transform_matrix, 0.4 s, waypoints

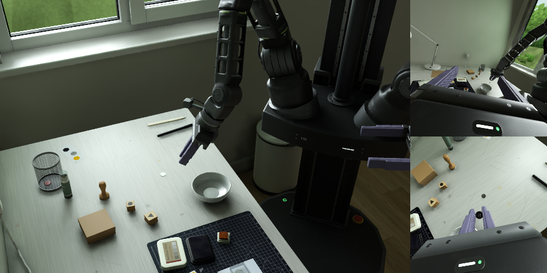R 365 -405 92, 17 -45 -88, -93 -35 -1, 20. L 433 108 332, 25 -97 -7, -97 -25 1, 110. Camera 1405 70 1025, -75 -29 -60, -37 93 0
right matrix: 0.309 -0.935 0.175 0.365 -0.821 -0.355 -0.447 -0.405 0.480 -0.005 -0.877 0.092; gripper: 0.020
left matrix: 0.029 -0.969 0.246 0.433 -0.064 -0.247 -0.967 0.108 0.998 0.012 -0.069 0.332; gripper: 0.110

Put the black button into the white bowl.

right matrix: 0.262 -0.956 0.129 0.389 -0.859 -0.292 -0.420 -0.303 0.440 -0.001 -0.898 0.094; gripper: 0.000
left matrix: 0.028 -0.969 0.246 0.433 -0.064 -0.247 -0.967 0.108 0.998 0.011 -0.069 0.332
